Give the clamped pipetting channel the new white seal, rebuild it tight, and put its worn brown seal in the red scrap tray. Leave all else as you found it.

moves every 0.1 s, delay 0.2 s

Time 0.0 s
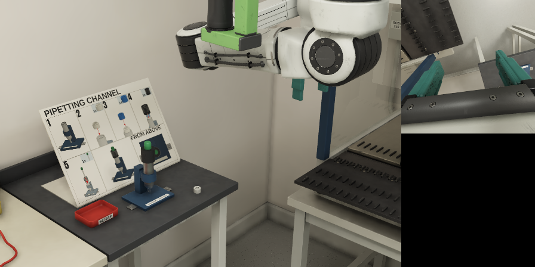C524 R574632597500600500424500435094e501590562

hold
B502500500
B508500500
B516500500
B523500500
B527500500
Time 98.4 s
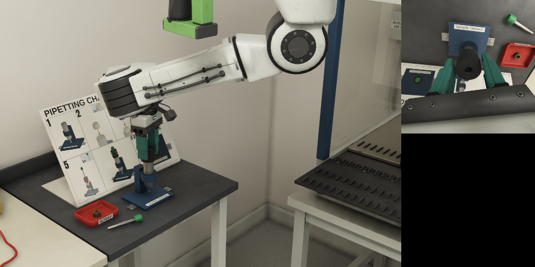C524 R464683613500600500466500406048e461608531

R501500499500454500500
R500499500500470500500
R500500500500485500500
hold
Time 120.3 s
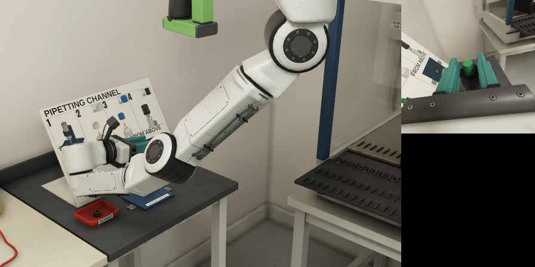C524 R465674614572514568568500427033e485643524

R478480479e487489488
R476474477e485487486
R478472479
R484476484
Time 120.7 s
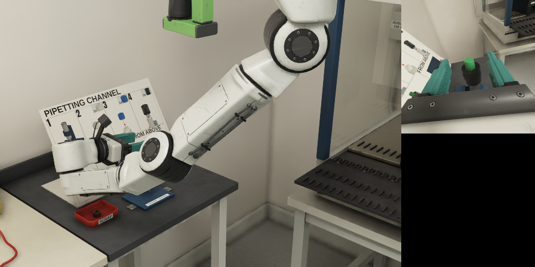C524 R459669608572514568568500427069e482640521

R488482489
R493490493
hold
hold
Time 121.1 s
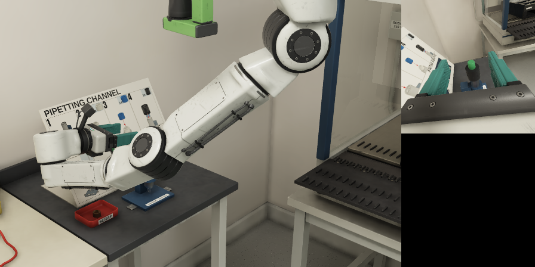C524 R452660601572514568568500427069e477636517

hold
R500499500
hold
hold
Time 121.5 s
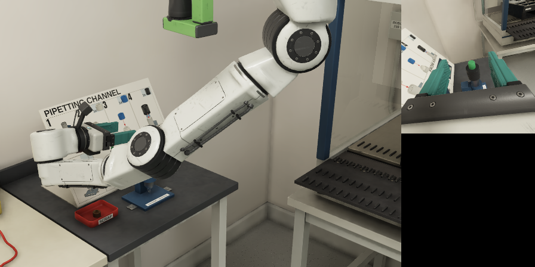C524 R451659600572514568568500427069e477636517

hold
hold
hold
hold
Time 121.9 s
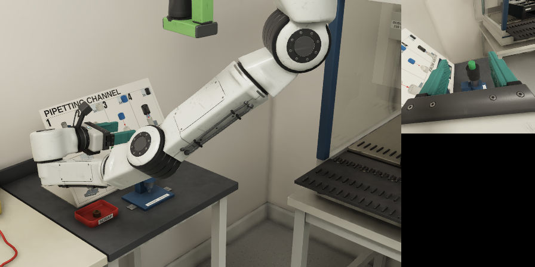C524 R451659600572514568568500427069e477636517

hold
hold
hold
hold
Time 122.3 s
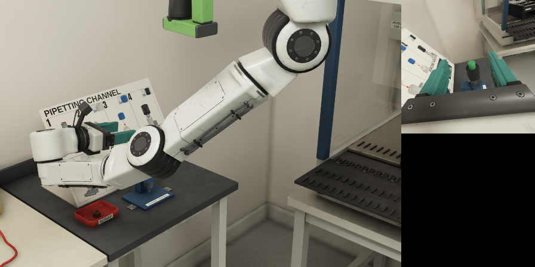C524 R451659600572514568568500427069e477636517

done
